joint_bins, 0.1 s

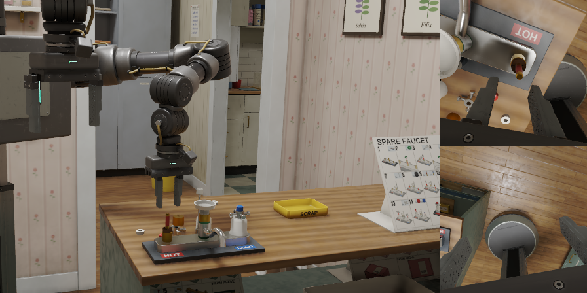R joints 129 7 -127 70 -75 46 147, 600 -158 397, 0 0 -100, 0 -100 0, 110. L joints 99 37 -112 120 -72 -2 151, 446 246 136, 0 0 -100, -36 -93 0, 38. Torso joints 767. Base. Camera 1433 -717 550, -64 75 -19, 76 65 4

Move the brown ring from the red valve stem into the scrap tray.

128 128 128 128 128 128 128 255 128 127 128 127 128 128 128 89 128 128 128 128
